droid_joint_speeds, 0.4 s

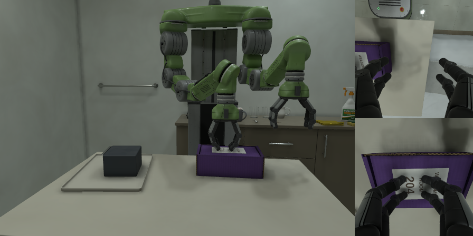R joints -31 1 59 51 124 141 66, 488 42 90, 4 0 -100, -1 100 0, 29, tips 19 -22 147, 18 23 147, -18 23 147, -18 -22 147. L joints 11 -26 96 47 109 160 9, 458 270 166, 0 0 -100, -1 100 0, 98, tips 19 57 147, 18 -57 147, -18 -56 147, -18 57 147. Torso joints 721. Base. Camera 1388 -6 341, -98 -13 -17, -13 99 0

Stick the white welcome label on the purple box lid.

[0.11, -0.23, 0.55, -0.14, -0.32, 0.43, -0.45, 0.56, -0.001, -0.018, -0.002, 0.000, 0.009, -0.002, 0.000, 0.013, -0.002, 0.000, -0.017, -0.002, 0.00, -0.02, 0.01, 0.02, 0.00, 0.00, 0.00, 0.22, 0.000, 0.000, 0.000, 0.000, 0.000, 0.000, 0.000, 0.000, 0.000, 0.000, 0.000, 0.000, 0.001, 0.000, 0.000, 0.000]
